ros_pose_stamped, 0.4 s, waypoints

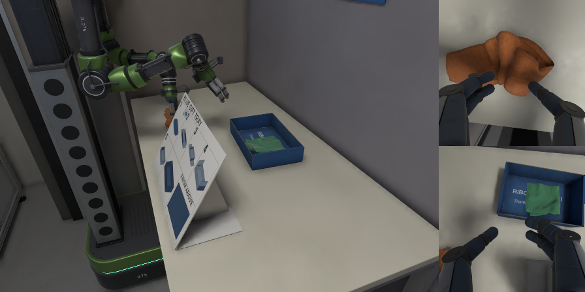R 462 -224 201, 50 0 -87, 16 -98 9, 42, tips 0 -30 145, 12 29 147, -12 29 146. L 299 -16 60, 5 21 -98, -21 -95 -22, 53, tips 0 35 145, 12 -35 147, -12 -35 146. Base. Camera 156 -1223 625, 24 81 -53, 95 -30 -4
right_pose: {position: {x: 0.4623, y: -0.2238, z: 0.2013}, orientation: {x: 0.962, y: 0.087, z: 0.256, w: 0.021}}
right_gripper: {position: 0.0422}
right_thumb: {thumb_x: 0.0000, thumb_y: -0.0305, thumb_z: 0.1453}
right_index: {index_x: 0.0115, index_y: 0.0287, index_z: 0.1466}
right_middle: {middle_x: -0.0115, middle_y: 0.0290, middle_z: 0.1465}
left_pose: {position: {x: 0.2992, y: -0.0159, z: 0.0601}, orientation: {x: -0.988, y: 0.107, z: -0.012, w: 0.110}}
left_gripper: {position: 0.0529}
left_thumb: {thumb_x: 0.0000, thumb_y: 0.0350, thumb_z: 0.1452}
left_index: {index_x: 0.0115, index_y: -0.0349, index_z: 0.1468}
left_middle: {middle_x: -0.0115, middle_y: -0.0349, middle_z: 0.1464}
base: {forward: 0.0000, left: 0.0000, turn_left: 0.000}

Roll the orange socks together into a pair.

right_pose: {position: {x: 0.4624, y: -0.2239, z: 0.2012}, orientation: {x: 0.962, y: 0.087, z: 0.256, w: 0.021}}
right_gripper: {position: 0.0429}
right_thumb: {thumb_x: 0.0000, thumb_y: -0.0307, thumb_z: 0.1456}
right_index: {index_x: 0.0115, index_y: 0.0288, index_z: 0.1467}
right_middle: {middle_x: -0.0115, middle_y: 0.0298, middle_z: 0.1469}
left_pose: {position: {x: 0.2872, y: -0.0505, z: 0.0656}, orientation: {x: -0.952, y: 0.203, z: -0.045, w: 0.225}}
left_gripper: {position: 0.0548}
left_thumb: {thumb_x: 0.0000, thumb_y: 0.0363, thumb_z: 0.1454}
left_index: {index_x: 0.0115, index_y: -0.0356, index_z: 0.1470}
left_middle: {middle_x: -0.0115, middle_y: -0.0356, middle_z: 0.1464}
base: {forward: 0.0000, left: -0.0001, turn_left: 0.000}
